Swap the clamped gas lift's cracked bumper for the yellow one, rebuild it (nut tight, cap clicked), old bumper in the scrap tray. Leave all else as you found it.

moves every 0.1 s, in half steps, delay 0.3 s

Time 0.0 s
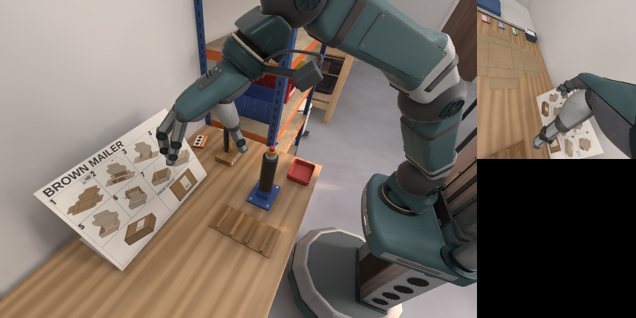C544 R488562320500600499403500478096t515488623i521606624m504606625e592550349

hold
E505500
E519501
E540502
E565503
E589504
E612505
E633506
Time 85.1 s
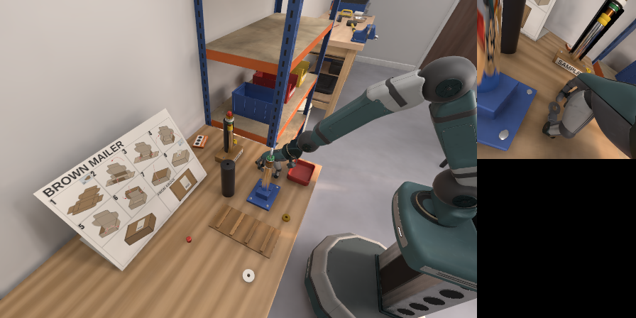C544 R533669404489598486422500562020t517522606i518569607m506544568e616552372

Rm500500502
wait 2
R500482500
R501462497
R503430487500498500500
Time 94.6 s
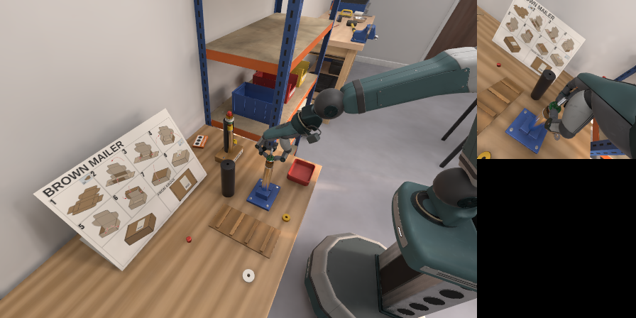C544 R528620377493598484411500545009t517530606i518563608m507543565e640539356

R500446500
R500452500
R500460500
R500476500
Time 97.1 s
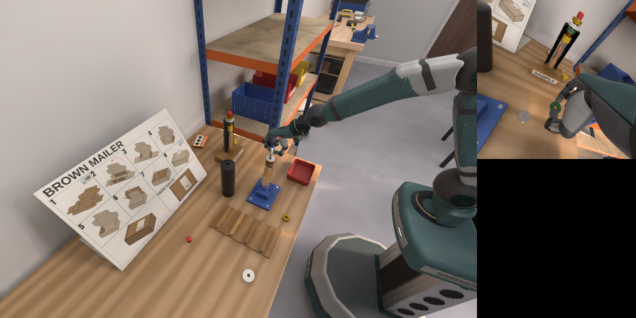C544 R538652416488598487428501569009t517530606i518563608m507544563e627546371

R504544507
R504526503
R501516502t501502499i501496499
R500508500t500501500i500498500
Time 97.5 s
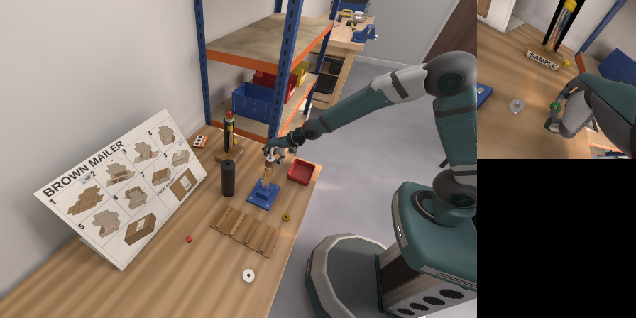C544 R539666420487598488430500571009t517530606i518563608m507544563e620551377

R500502500t500499500i500501500
Rt499497500i499503500
Rt499494501i499505499
Rt499492500i499509499m500499505
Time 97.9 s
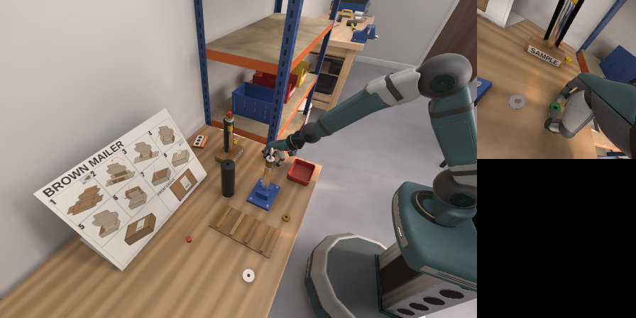C544 R539668421487598488430500571010t518529607i518564608m507544563e619552377

Ri499507500m500498507
Rm500499507
Ri500501500m500500506
hold
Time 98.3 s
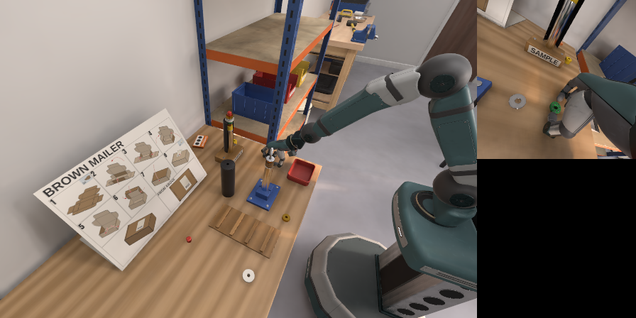C544 R539669421487598488430500571021t517522607i517572607m507543567e619552377

Rm500501503
hold
hold
R500484500
R499466498
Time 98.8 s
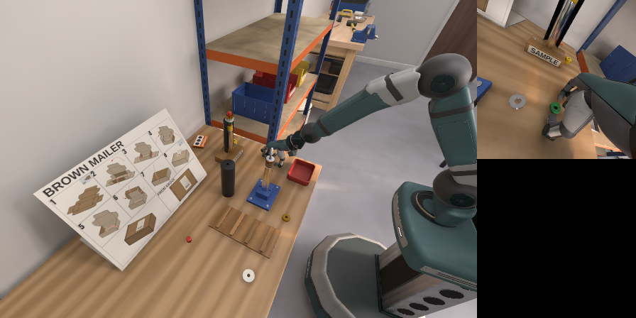C544 R539668421487598488430500571023t517521606i517573607m507544574e619552377

R497442486500496500500
R492422470500494500500
R488410457500492500500
R487406451500490500500
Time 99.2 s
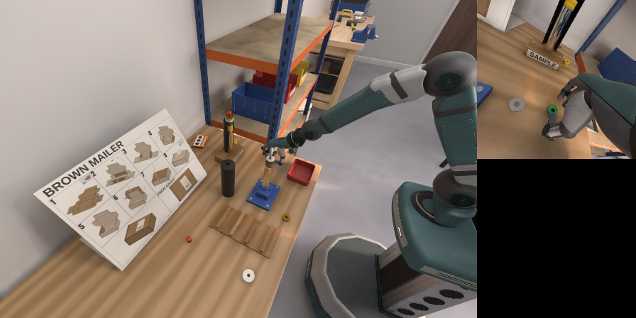C544 R539662419487598488429500571023t517521606i517573607m507544574e622549375

R485406447500488500500
R484404445499488498500
R484404445499488498500
R484406445500488500500
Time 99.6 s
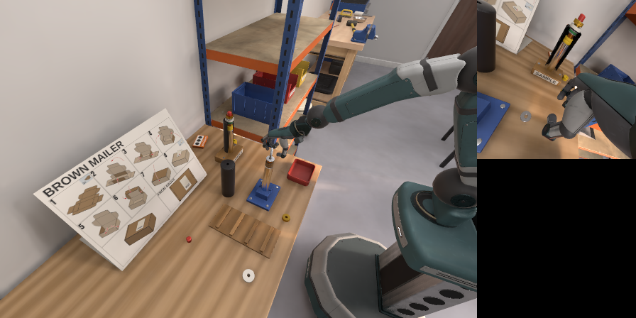C544 R537643410488598487424499565023t517521606i517573607m507544574e632543366

R483406444500488500500
R483408439498488501500
R480416432498486501500
R478428424500484500500
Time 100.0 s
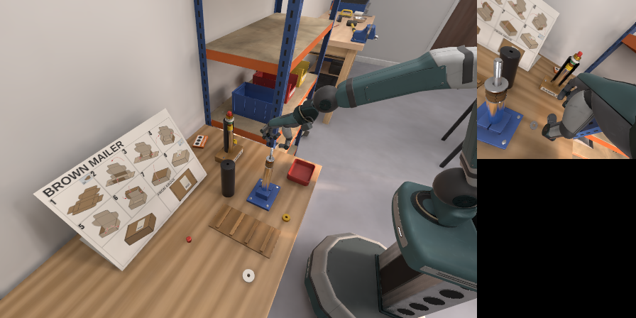C544 R534622399490599487419499559023t517521606i517573607m507544574e640539360

R477454422499484498500
R480482429499486498500
R486520449500490500500
R491546469498494501500
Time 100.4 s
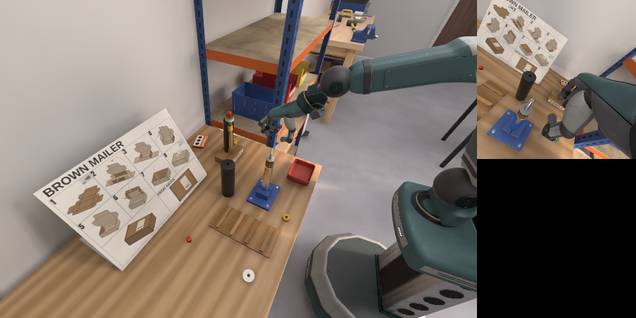C544 R530608384491599485413500549023t517521606i517573607m507544574e644538356

R495560485
R497558495
R501546497
R502530499
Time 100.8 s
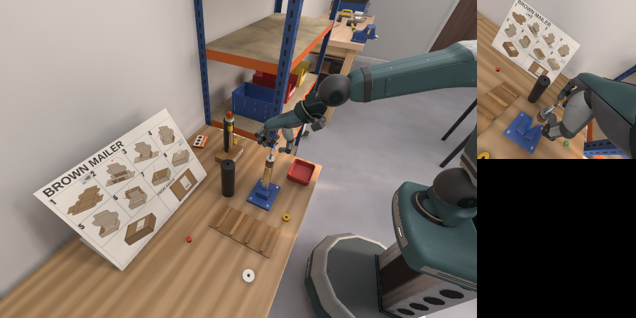C544 R528615377492598484411500545023t517521606i517573607m507544574e641538355

R500514500
hold
hold
Rt500505500i500495500
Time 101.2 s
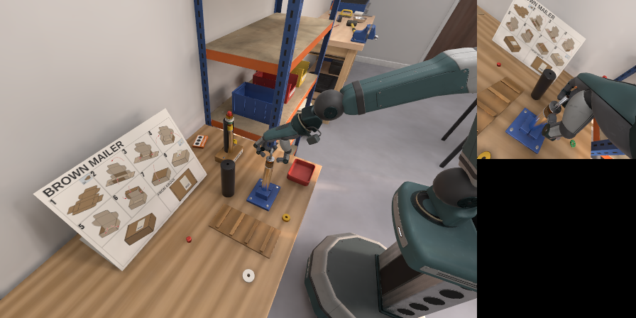C544 R528622377492598484411500545023t517521606i517573607m507544574e639539356

hold
Ri501495500
Ri501495500
Rt501502500i501495500
Rt501502500i501495500
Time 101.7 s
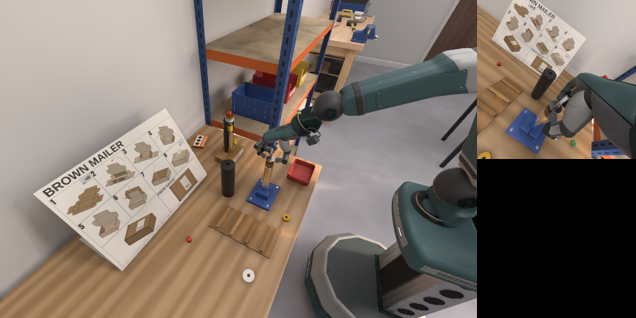C544 R528622377492598484411500545017t517525607i517568607m507544574e639539356

Rt501503500i500501500
Rt500500499i500499499
Rt500502498i500496498m500500498
Rm500500497
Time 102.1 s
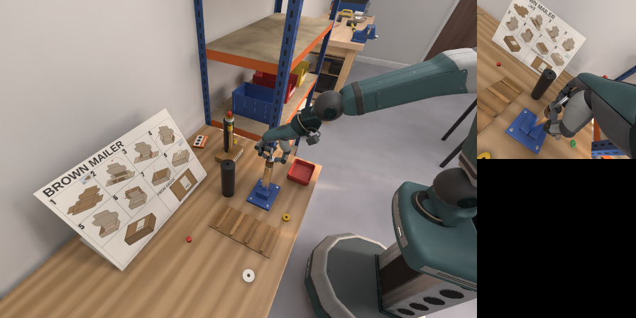C544 R527622377492598484411500545012t517527607i518564608m507544574e639539356

Rm500500497
Rt500502500i501496499m500500497
Rt499501500m500500497
Rm500500497
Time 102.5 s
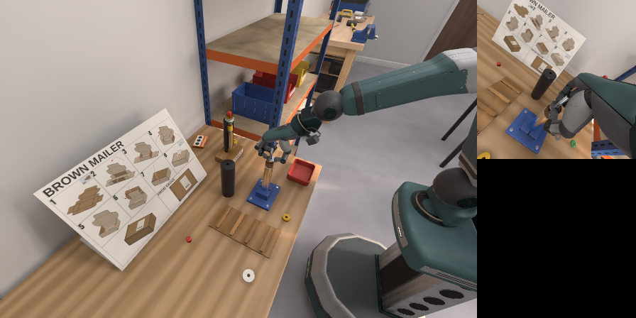C544 R527622377492598484411500545011t518528606i518564607m507544572e639539356

Rt499502499i500496499m500500497
Rm500500497
R500500500m500500497
R500488500
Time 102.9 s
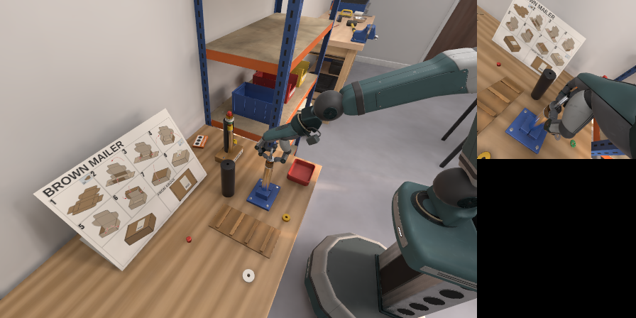C544 R528622377492598484411500545011t518528606i518564607m507544568e639539356

R500468500
R500438500t500500499i501497499
R500418500m500500501
R500428500m500500502
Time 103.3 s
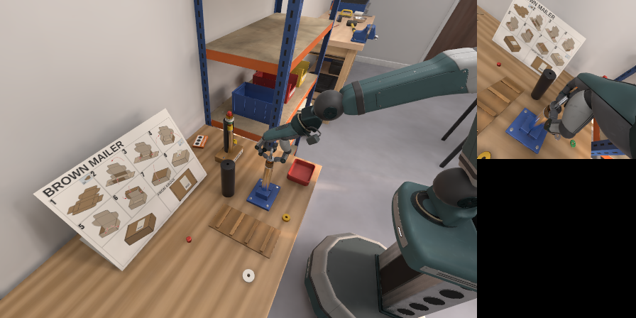C544 R528620377492598484411500545011t517528606i518564608m507544565e640539356

R500452500i500498499
R500476500m500500502
R500492500
hold
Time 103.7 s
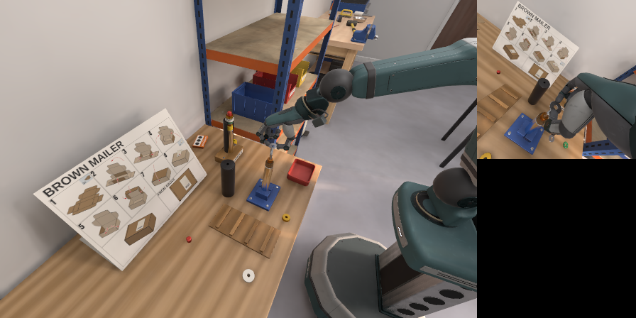C544 R528606377492598484411500545011t518528606i518564608m507544566e644538355

hold
R491500487500496500500
R479502470500492500500
R462508445500488500500
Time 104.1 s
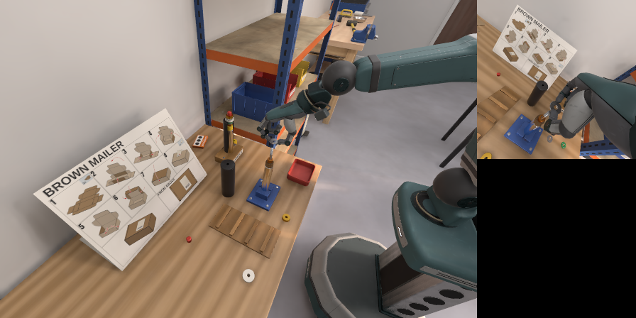C544 R528604377492598484411500545011t518528606i518564608m507544568e644538355

R449516425500484500500
R442530415500482500500
R442544415500482500500
R446560419501484502500
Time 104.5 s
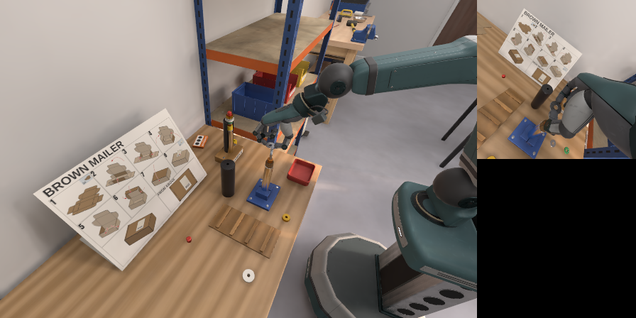C544 R522605369493598484408500539011t518528606i518564608m507544568e638539354

R452572426499486503500t499501500i500497499
R455580431499488503500m500500499
R456584435498488501500t499502499
R457584436500488500500i501496498m500500498
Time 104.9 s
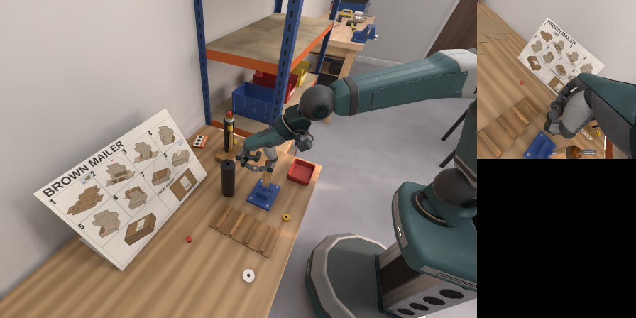C544 R510615352496599484404500527011t518528606i518564608m507544568e626544352

R459584436500490500500
R459584436499490503500m500501498
R458584438499490503500
R458584438500490500500
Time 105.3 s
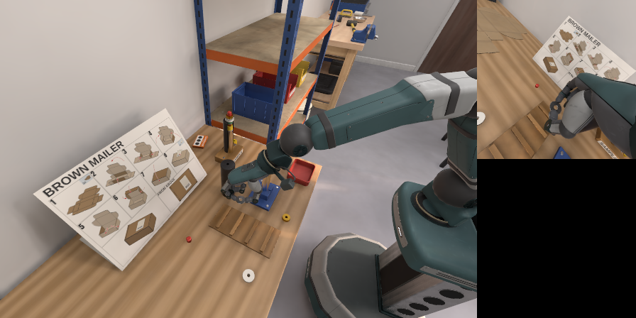C544 R501633339497599483402500519011t517528607i518564608m507544566e613551348

R459584440500492500500
R469580451499494503500
R479574466499496503500
R489558483
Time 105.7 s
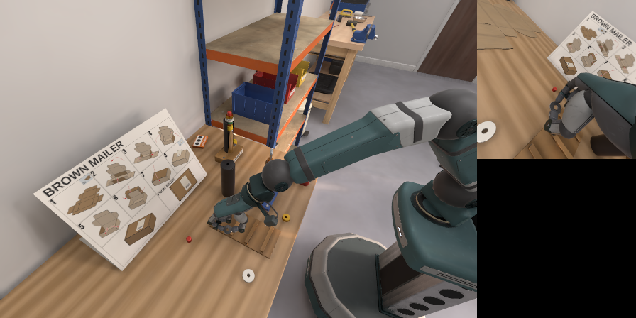C544 R492651326499599483401501511011t517528607i518564608m507545565e600563343

R495546494t500501499i500497499
R500530500500500500500t500500499i500498499m500499502
R502518499
R500508500t500501500i500499500m500501500
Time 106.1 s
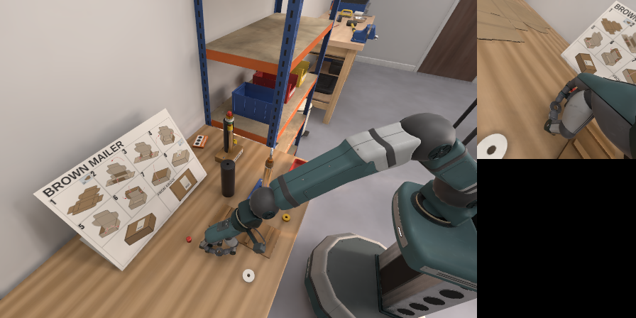C544 R488665320499598483400500509011t517528607i518564608m507545565e594571341

Rt500499500i500501500m500501499
Rt500497500i500504500
Rt499494501i499506500m500500499
Rt499495500i499508500m500499504
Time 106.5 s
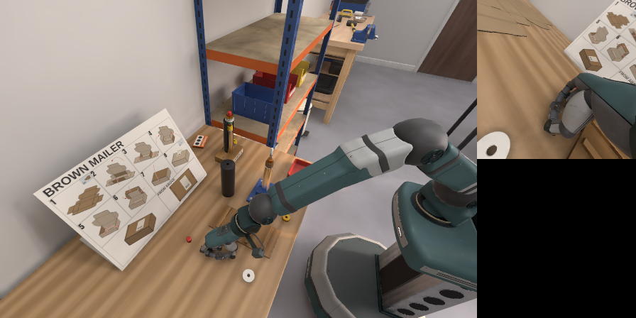C544 R488669320499598483400500509012t517528607i518564608m507545565e593572341

Rm500499506
Rm500499507
Rm500500505
hold
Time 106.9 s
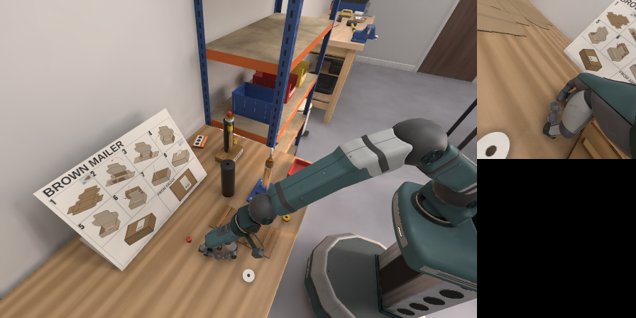C544 R488669320499598483400500509021t516522607i517571608m507544567e593572341

hold
R500492500m500500501
R500480500
R503464501
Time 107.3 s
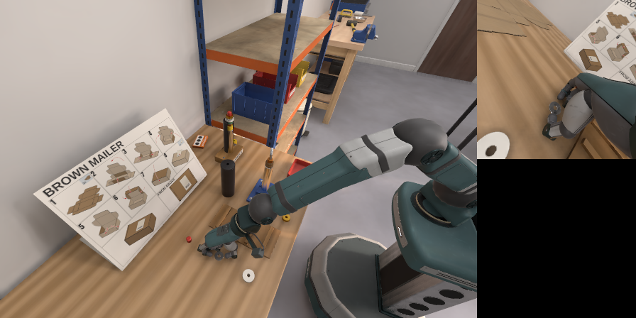C544 R488669320499598483400500509022t516522606i517573608m507544573e593572341

R503454501
R500458500
R500472500
R500488500
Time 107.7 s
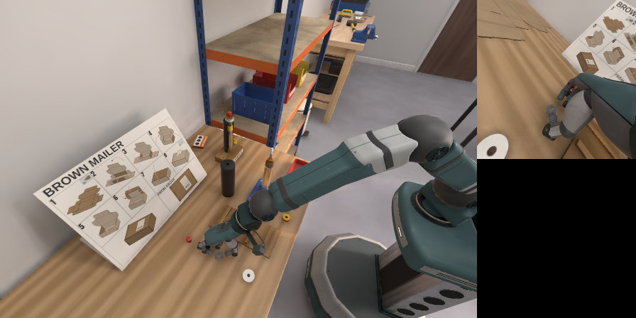C544 R488662320498598483400500509022t516521606i517573608m507544574e595569341

R500494500
hold
hold
hold
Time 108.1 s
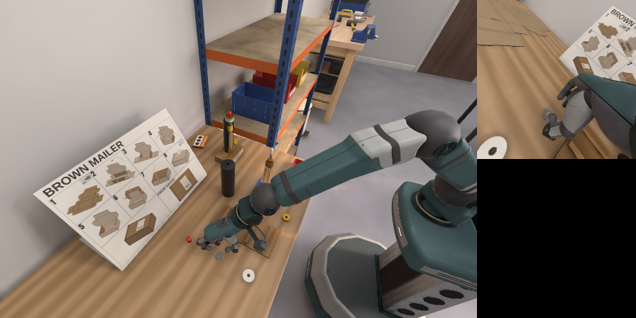C544 R488658320499598483400500509022t516521606i517573608m507544574e596567341

Rt501498504i500503506m499500504
Rt501490513i501514515m499503522
Rt501478517i503525516m498525543
Rt500471511i506526508m500549542
Ri506514502m500556526
Rt498490500i504507499m502535507
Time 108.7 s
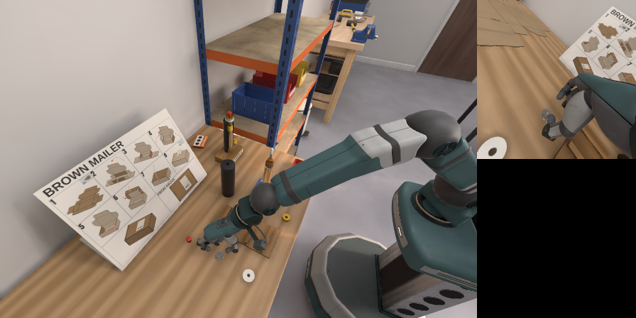C544 R488658320499598483400500509034t517515616i517584620m506544590e596567341

Rt498495499m501518500
hold
R500500500
R501498502t500505501i501494500m500493500
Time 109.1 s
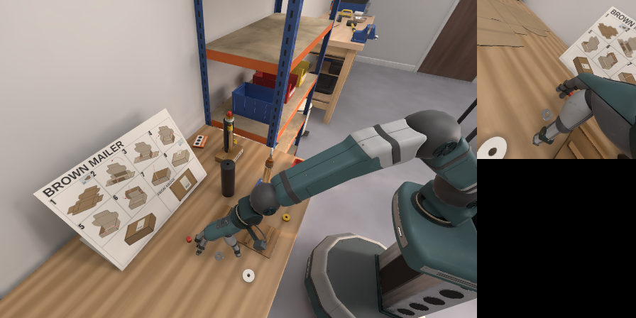C544 R488658320499598483400500509096t516489624i523605625m506601625e596567341

R507488510t500512501i501488500m500487500
R514474520503500501500t500515501i500488500m500487500
R525454537503502501500t500513500i500488500m501488500
R534438550503504501500t500512500i500487500m501488500
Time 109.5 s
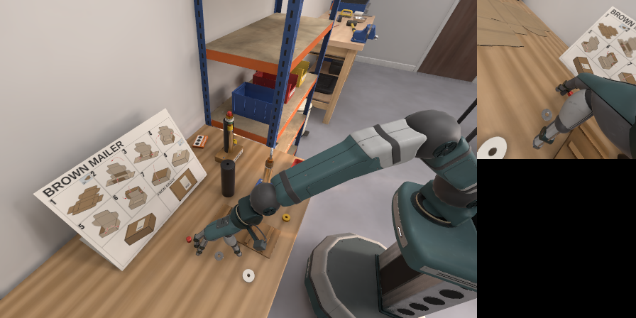C544 R489658320499598483400500509095t515491624i524600626m506601625e597566341

R539430556504504498500t500513500i500488500m500488500
R540428558505504497500t500512500i500488500m500488500
R540428558t500510500i500495500m500495500
R541428560504504500500t500502500i500496500m500495500
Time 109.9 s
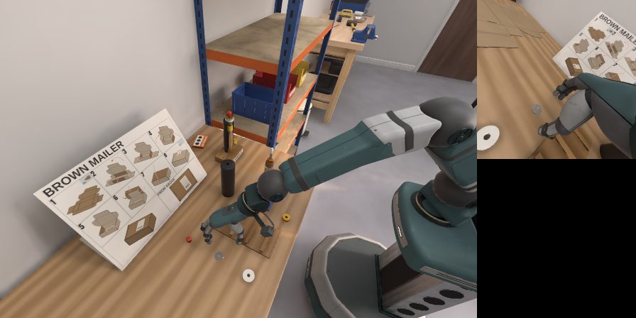C544 R494648328497599485401499510060t515508624i524583625m507585625e605557345

R541428560504504500500t500502500m500496500
R538430559504506498500m500499500
R538430559504506498500t500506499i500496499m500498499
R539430561505504497500t500502500i500499500m500499500
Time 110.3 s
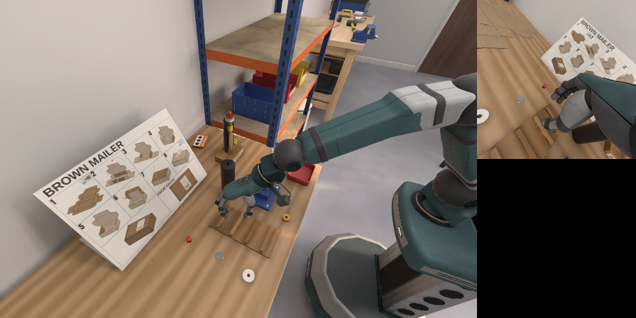C544 R503633340497599488401499513042t515518624i524574625m507576625e617548349

R541428560505504497500t500506499i500497500m500496500
R539428561504506498500t500499501i500502501m500500501
R540432563504506498500t500498500
R543438564506506499500i500502500
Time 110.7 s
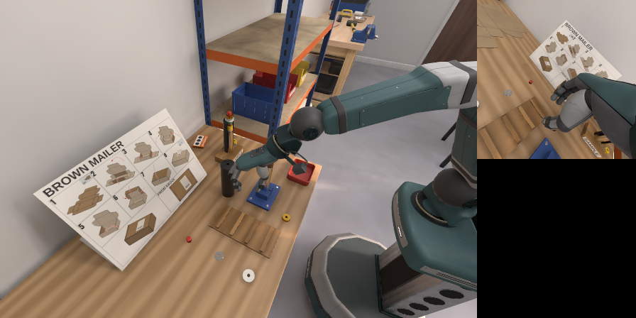C544 R511618353498600491401499517036t515522624i524572625m506573625e628542352

R545452569508504498500
R547470573510504497500
R538500559507502496500
R528528542505500497500
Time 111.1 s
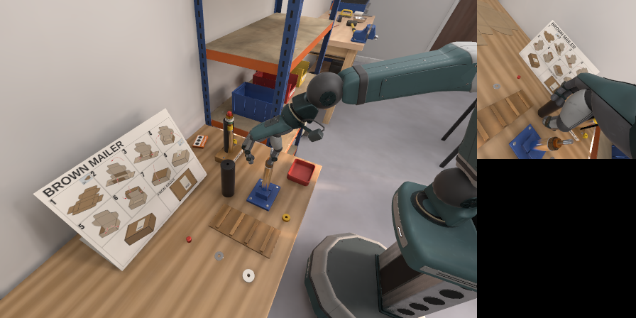C544 R520604365498600495402499521038t515521624i524573626m507573626e638539354

R514564524
R505586511502500499500
R502582504
R501562502
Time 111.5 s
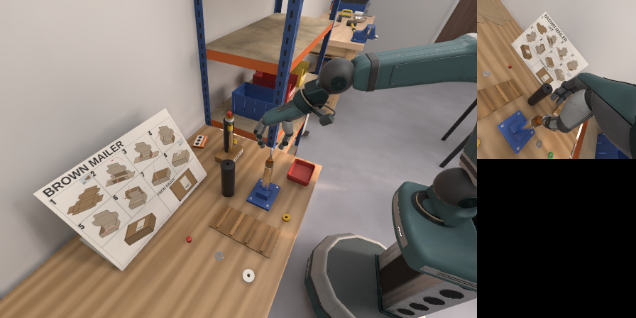C544 R527606376499600500403500522038t515520624i524573625m507573626e641538355

R501542502
R500530500
R500514500
R500504500
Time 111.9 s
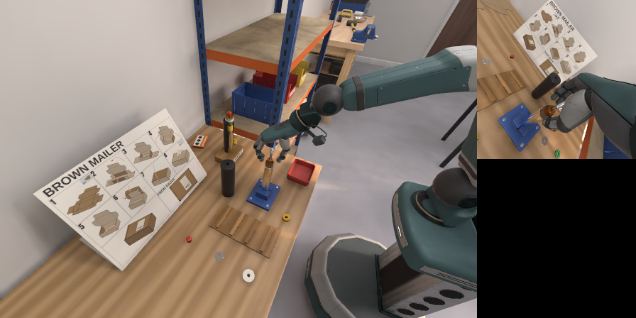C544 R528621377500600500403500522038t515520624i524573625m507573626e638539356

hold
Rt500505500i500495500m500494500
hold
Ri500495500m500494500
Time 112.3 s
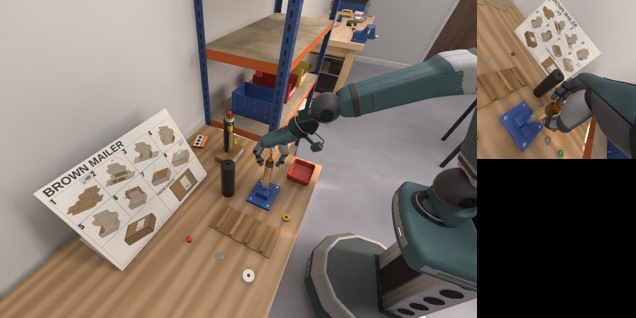C544 R528624377500600500403500522038t515520624i524573625m507573626e637539356

Rt500504500i500495500m500494500
Ri500495500m500494500
Rt500503500i500495500m500494500
Rt500504500i500495500m500494499
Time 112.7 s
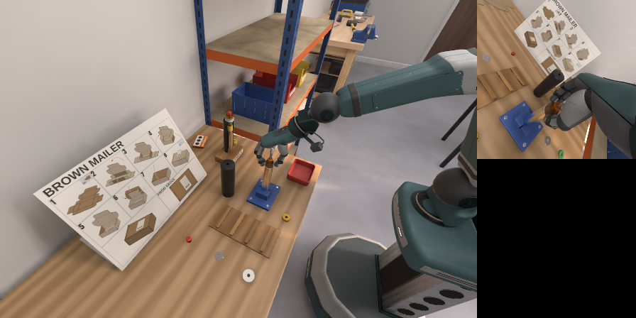C544 R527624377500600500403500522026t515526624i524567625m506566626e637539356

Rt500499500i500495500m500499499
Rt500502499i500498499m500497498
Rt500508498i499497498m500495498
Rt501513497i499495498m499493497
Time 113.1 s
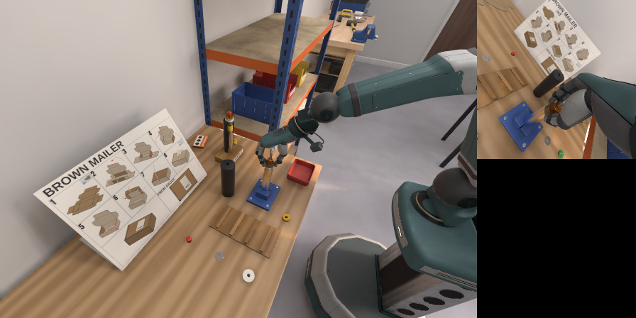C544 R527624377500600500403500522020t515527624i524562626m507562626e637539356

Rt501511498m499494498
Rt501508498i499496499
Rm500495498
hold
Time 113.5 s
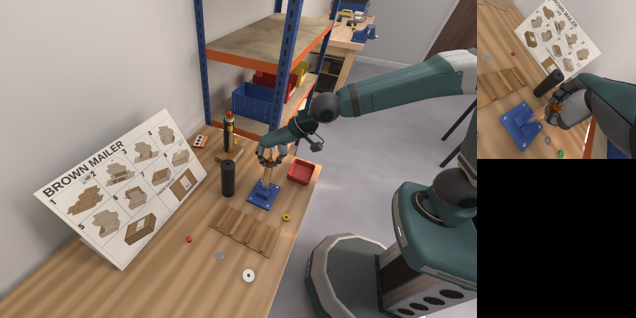C544 R527624377500600500403500522018t515529624i524562625m506561625e637539356

hold
R500482500
R500460500
R502428499
R503406501
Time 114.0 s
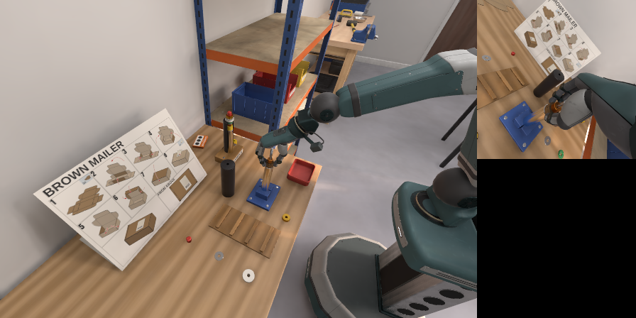C544 R527624377500600500403500522018t515529624i524562625m506561625e637539356

R504406503
R510424506
R529456517499504498500
R548488530500510500500
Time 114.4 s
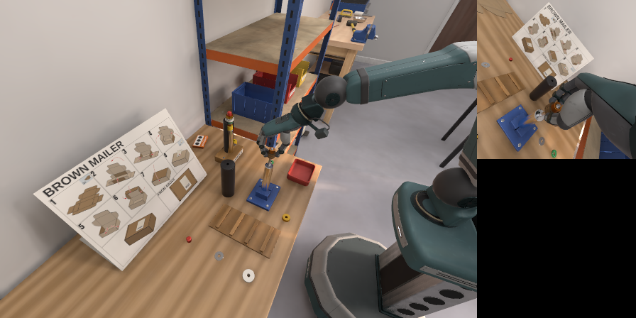C544 R528608377499600500403499522018t516529624i524563625m506561625e642538355

R566524543500514500500
R577548551500516500500
R574568550500516500500
R566580548501514497500t499509498i499495498
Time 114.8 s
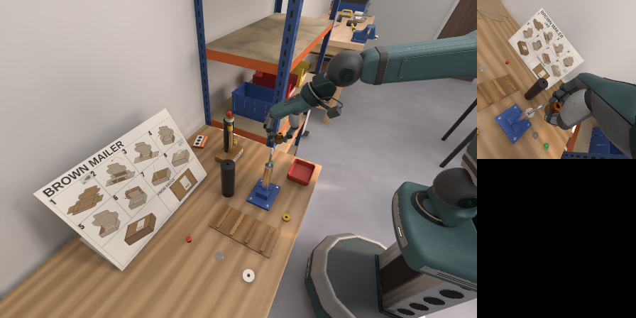C544 R535601381500600500404500527018t516529624i524563625m506561625e650536354

R560590544501514497500t499510497i499494498m500494498
R558592540500514500500t500511497i499494498
R560592539500514500500
R558592540502514499500
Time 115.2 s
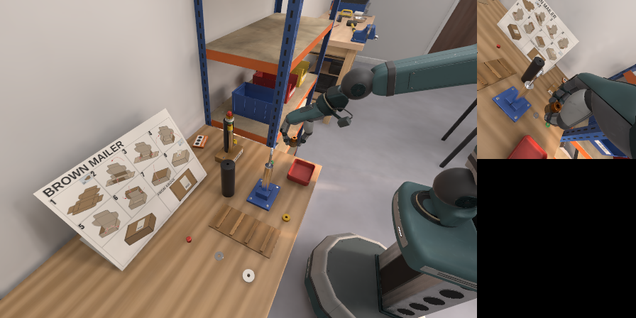C544 R549616391500600500407500537018t515529624i524562625m506561625e656536353

R555592539502514499500
R552586537500514500500
R542566530500512500500
R529542522500508500500
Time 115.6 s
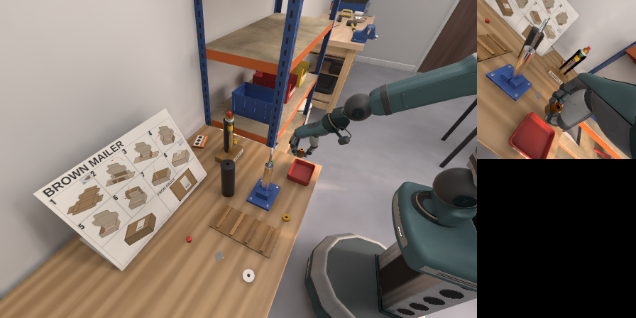C544 R561636399500600500412500547018t515529624i524562625m506561626e654536354

R517520512t501510498i499495499
Rt501507498i499496499m500495498
R501500502
hold
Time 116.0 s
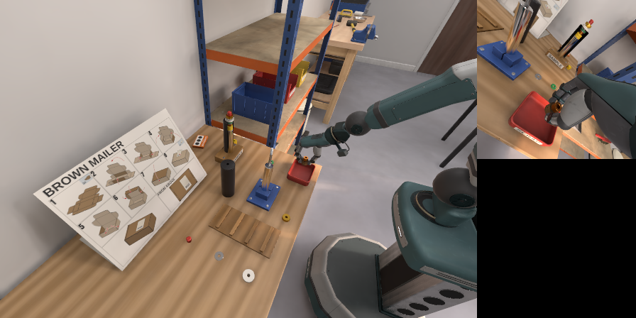C544 R569648403500600500415500553018t515529624i524562625m506561626e651536357

R498502501t500508498
R498512501
R497526499
R496546497500498500500
